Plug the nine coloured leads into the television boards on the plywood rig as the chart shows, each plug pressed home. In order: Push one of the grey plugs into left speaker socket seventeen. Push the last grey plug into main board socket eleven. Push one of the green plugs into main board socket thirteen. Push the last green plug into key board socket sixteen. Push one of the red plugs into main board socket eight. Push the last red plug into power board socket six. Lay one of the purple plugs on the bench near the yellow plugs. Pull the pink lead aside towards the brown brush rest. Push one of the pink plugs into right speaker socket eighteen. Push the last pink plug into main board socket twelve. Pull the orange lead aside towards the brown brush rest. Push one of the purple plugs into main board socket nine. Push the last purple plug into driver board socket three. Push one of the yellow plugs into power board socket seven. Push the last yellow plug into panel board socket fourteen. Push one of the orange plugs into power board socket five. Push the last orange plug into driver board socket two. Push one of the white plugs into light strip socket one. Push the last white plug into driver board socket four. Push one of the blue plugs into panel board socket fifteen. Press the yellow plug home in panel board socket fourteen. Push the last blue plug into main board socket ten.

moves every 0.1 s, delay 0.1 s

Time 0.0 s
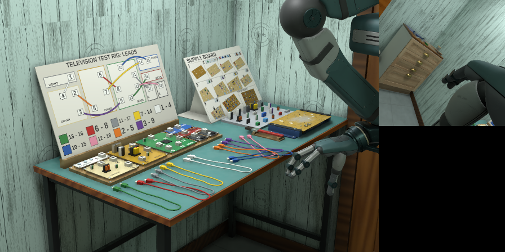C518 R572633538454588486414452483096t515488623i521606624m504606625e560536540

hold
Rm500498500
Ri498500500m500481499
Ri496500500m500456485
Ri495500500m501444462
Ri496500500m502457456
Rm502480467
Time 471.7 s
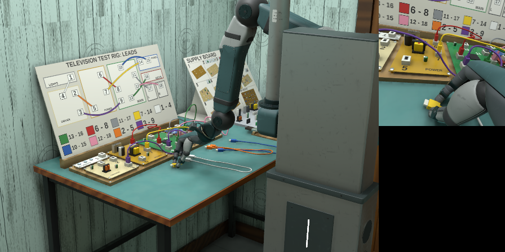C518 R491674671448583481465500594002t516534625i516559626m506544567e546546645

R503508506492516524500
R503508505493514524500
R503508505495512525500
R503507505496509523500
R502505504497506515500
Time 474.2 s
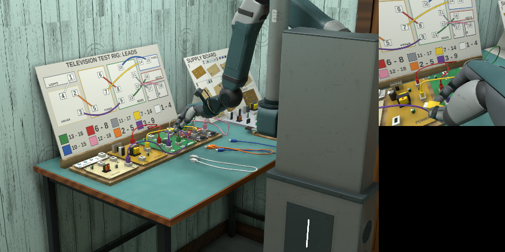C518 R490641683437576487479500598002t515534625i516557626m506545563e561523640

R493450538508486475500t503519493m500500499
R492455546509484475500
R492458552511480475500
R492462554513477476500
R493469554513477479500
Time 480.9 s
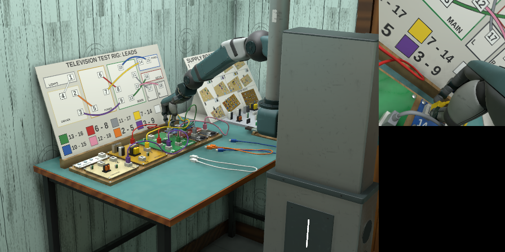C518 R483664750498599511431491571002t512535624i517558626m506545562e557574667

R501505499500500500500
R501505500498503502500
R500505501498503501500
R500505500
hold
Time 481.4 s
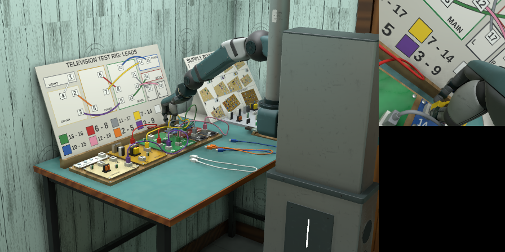C518 R483664751497600509432491573002t512535624i517557626m506545562e557574667

hold
R499506499499501500500
R498507499499501501500t504518494i502482492
R500507499498503502500t504519494i502481492
R502508499497504502500
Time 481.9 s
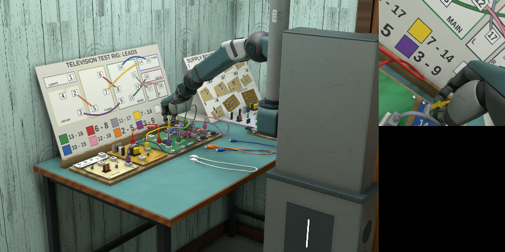C518 R483664751496600508434491575001t512535624i517557626m506545562e557575667

R503508499499501500500
R502508499501498498500
R501508499500500500500
R499509499498503501500
R499509499499501500500
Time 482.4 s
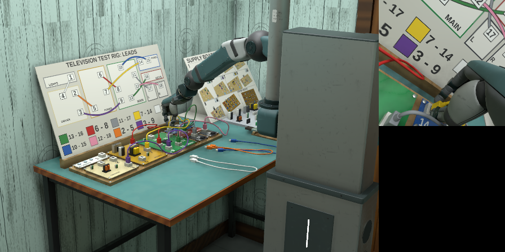C518 R483665751494600507436491577001t512535624i517557626m506545562e557575667

R499509499500498498500
hold
R500509499500500500500
R501509499
hold
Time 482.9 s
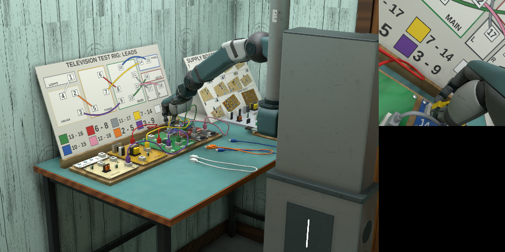C518 R483665751495600508435490575001t512535624i517557626m506545562e557575667

hold
R500506498
R500503497
R500503496500498498500
R499504496501497498500
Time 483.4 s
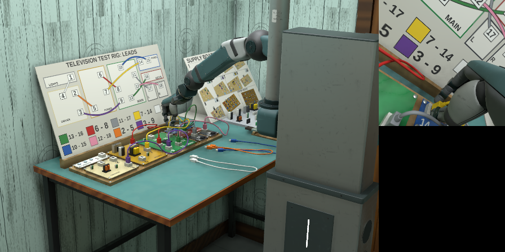C518 R483665750495600508434491575001t512535624i517557626m506545562e557573667

R498504497500499499500
R498505499498502501500
R499505500498503502500
R500506502498503501500
R500506502499501500500
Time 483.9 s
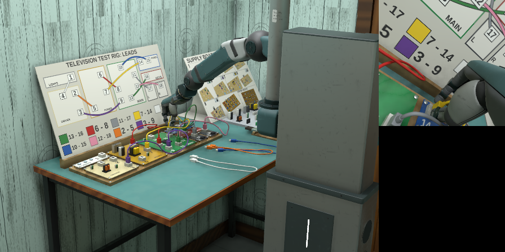C518 R483665751494600507436491577001t511535624i517557626m506545562e557575667

R501506501501499499500
R501507499502497498500
R501507497501497498500
R500508496500499499500
R499509497499501501500
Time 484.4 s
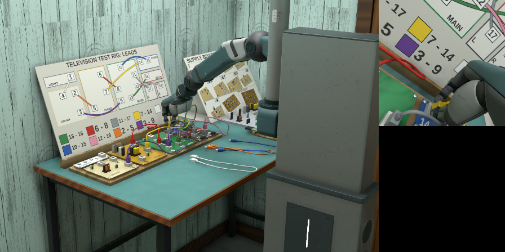C518 R483665750496600509434491574001t512535624i517557626m506545562e557574667

R499509499498503501500
R499507501498503501500
R500506501499501500500
R500506500501499499500
hold
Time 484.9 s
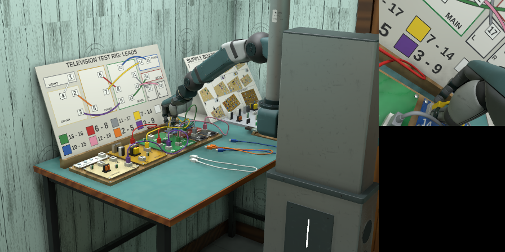C518 R483666750495600508435491576001t511534624i517557626m506545562e557575667

R500506499500499499500
hold
hold
R500504500
R500502500t505516495i502484494
Rt505515495i502485494
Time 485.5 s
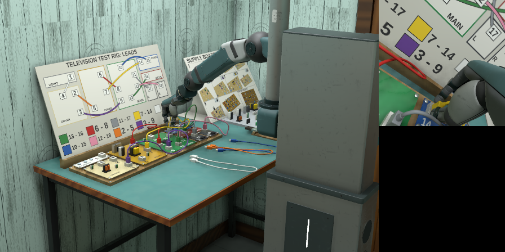C518 R483665750495600508435491575002t512534624i516557626m506545562e557575667

Rt505515496i502486495
Rt505514496
Ri502487495
Rt504514496i501487496
Rt504510497i501492497m500499503
Rt504502499i500500499m500497505
Rt503497500i499505500m500499507
Rt503496500i499506500m500499510
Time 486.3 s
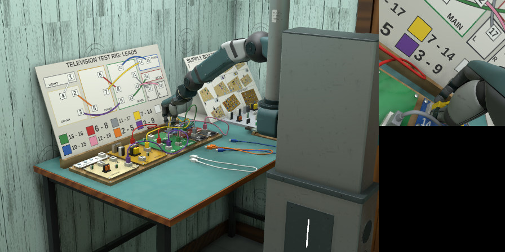C518 R483666750495600508435491575002t512533624i516558626m506543566e557575667

Rt503497500i499506500m500501509
Rt502497500i499503500m500501507
Ri500501500m500501505
R499499500t501499500i500499500
R496494496
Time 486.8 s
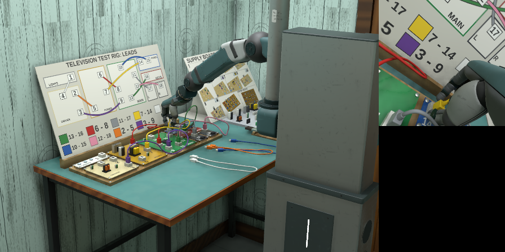C518 R483666750495600508435491575009t516529624i515564626m507543575e557575667

R493488491500499500500t500501500m499501502
R491479489499498499500
R492471490498498498500t499501500m500500499
R494462494496499496500m500500498
R496459496495499495500
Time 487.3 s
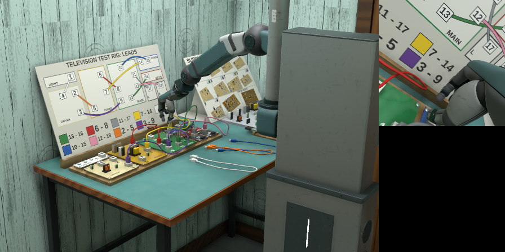C518 R479656746497600506433494574008t515530624i515563626m506544577e556566665

R498472498496500496500m500500498
R499489499498500498500
hold
hold
R516501493495514508500t500498500i500503500
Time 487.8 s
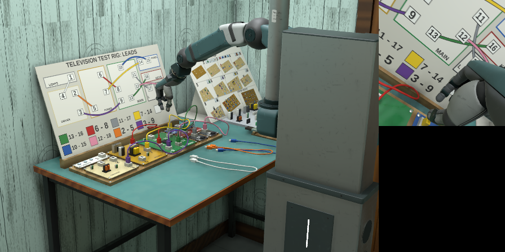C518 R479647746501600501432500574008t515530624i515563626m506544575e556564664

R533502485489527515500
R545501480488533520500t500498500
R546502479489533522500
R547504478491531524500
R547505477494529525500
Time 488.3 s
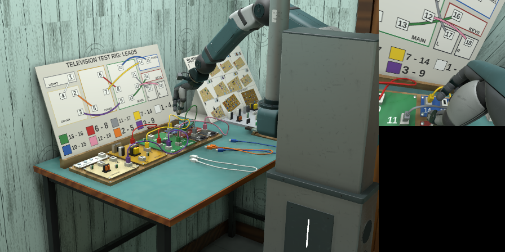C518 R495647737468594492474499597011t515528624i515565626m506544575e565540661

R547505475496525525500
R546506475498522525500
R542510477500518523500
R536515480501514520500
R528523484502510516500
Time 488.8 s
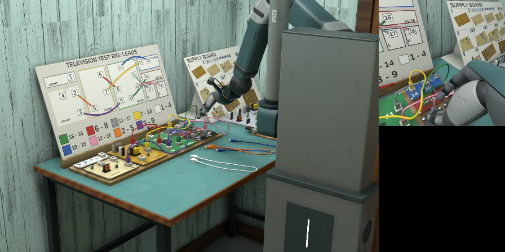C518 R516649725431571511515500599011t515528624i515565626m506544575e571534662

R521530489502507512500
R516535491502505509500
R513536492501504508500
R509526495501503505500
hold
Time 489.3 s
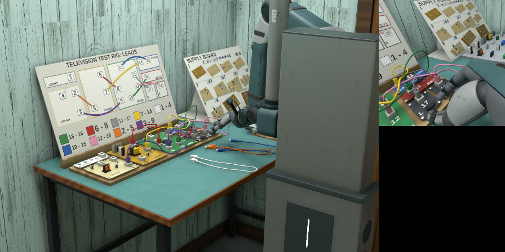C518 R525664720420557521526500597011t515528624i515565626m506544575e568551669

hold
hold
R488506490500497500500
R477512481500494500500
R478518481500494500500
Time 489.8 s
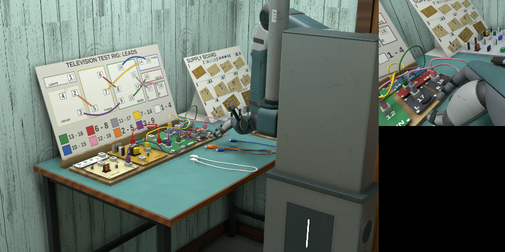C518 R522667717419556519523500597011t515528624i515565626m506544575e565553668

R488520489
R497518495
R502512498
R506506499500501500500
R510502499
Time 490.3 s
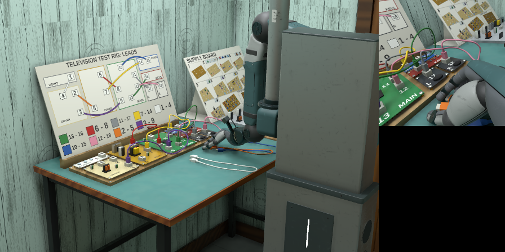C518 R518675713419556517520500598011t515528624i515565626m506544575e563560669

R513501499500502500500
R512501499500502500500
R508501499m500499500
hold
Rt498499500i499501500
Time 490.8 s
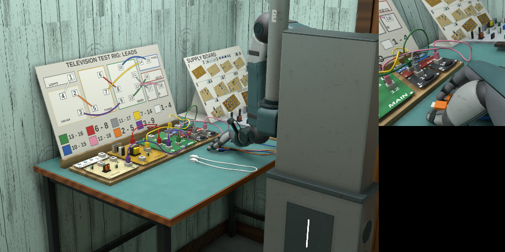C518 R523675713419556519522500598011t516528624i516565626m506544574e564560670

R501501500
R501498500
R501482500
R500466500
R500471500t501500500
hold
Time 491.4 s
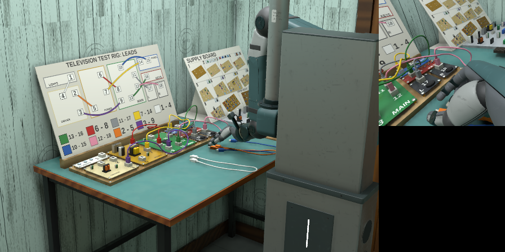C518 R523666713419556519522500597012t514527624i515566626m506543575e566551668

R500499500
hold
R501498500
R506493506500502500500
R512490513500504500500
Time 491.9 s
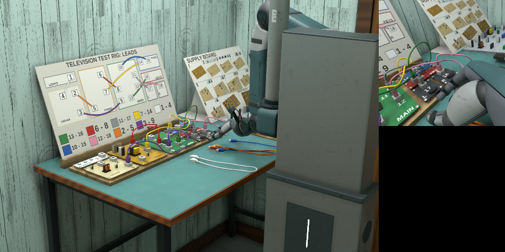C518 R524665713419556519523500597012t515527624i515566626m506543575e567550668

R516497516500504500500
R515507514500504500500
R509509509
R504505504500501500500
hold
